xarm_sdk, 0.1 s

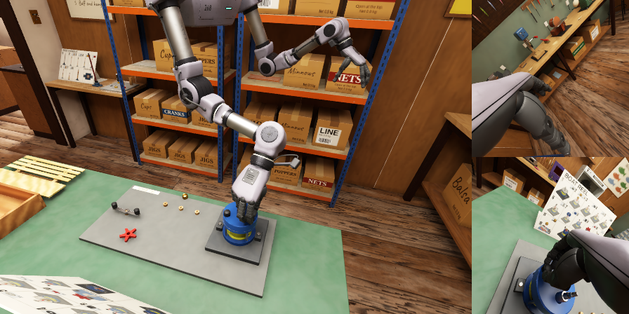R 482 -387 130, 2 -4 -100, 1 -100 4, 11, tips 14 33 123, 22 60 125, 5 59 124, -12 43 56, -28 40 51. L 530 326 354, 0 0 -100, -100 0 0, 96, tips 15 12 123, 26 -105 124, 5 -106 125, -16 -106 122, -40 -102 103. Base. Camera 679 -793 612, -45 71 -55, 83 55 4
right.set_servo_cartesian([481.8, -386.7, 130.1, 177.9, -0.9, 0.5])
right.set_gripper_position(96)
right.move_thumb(14.4, 33.4, 123.4)
right.move_index(21.6, 59.9, 125.2)
right.move_middle(5.0, 58.7, 124.0)
right.move_ring(-11.8, 42.8, 55.5)
right.move_little(-27.7, 40.1, 50.9)
left.set_servo_cartesian([530.1, 325.6, 353.7, -179.9, 0.0, -90.0])
left.set_gripper_position(850)
left.move_thumb(15.0, 12.0, 123.1)
left.move_index(25.9, -105.4, 124.4)
left.move_middle(5.0, -106.2, 125.3)
left.move_ring(-16.1, -106.3, 121.7)
left.move_little(-39.7, -102.0, 103.2)
base.move(0.0, 0.0, 0.0)

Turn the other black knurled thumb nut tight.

right.set_servo_cartesian([482.2, -386.9, 130.7, 177.4, 0.1, -26.3])
right.set_gripper_position(0)
right.move_thumb(17.4, 43.8, 120.5)
right.move_index(21.1, 52.7, 123.1)
right.move_middle(5.0, 54.5, 122.4)
right.move_ring(-11.7, 42.8, 55.4)
right.move_little(-27.5, 40.2, 50.8)
left.set_servo_cartesian([530.6, 325.7, 354.2, -180.0, 0.0, -90.0])
base.move(-0.1, 0.0, 0.0)
